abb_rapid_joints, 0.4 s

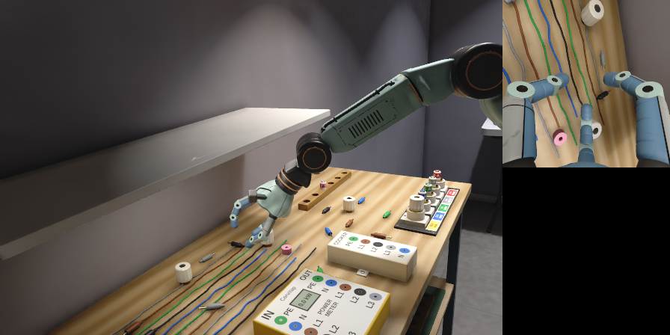R joints -27 28 83 -10 19 72, 625 324 92, 57 30 -76, 69 -68 25, 53, tips 0 -34 147, 30 17 146, -30 18 147. Torso joints 164. Base. Camera 96 958 514, 59 -75 -30, -80 -60 -9
MoveAbsJ [-27.1,28.0,83.3,-10.0,18.7,72.5], vmax, fine, tool0;
g_MoveTo 53.3;
Set_thumb [0.0,-34.5,146.7];
Set_index [30.1,17.1,146.5];
Set_middle [-30.0,17.7,147.0];
Set_torso [163.7];
Set_base [0.0,0.0,0.0];

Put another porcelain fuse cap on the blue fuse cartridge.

MoveAbsJ [-30.3,40.4,66.7,-12.1,14.3,68.0], vmax, fine, tool0;
g_MoveTo 53.4;
Set_thumb [0.0,-34.4,146.4];
Set_index [30.4,17.3,146.5];
Set_middle [-30.0,17.6,147.0];
Set_base [0.0,-0.1,0.0];
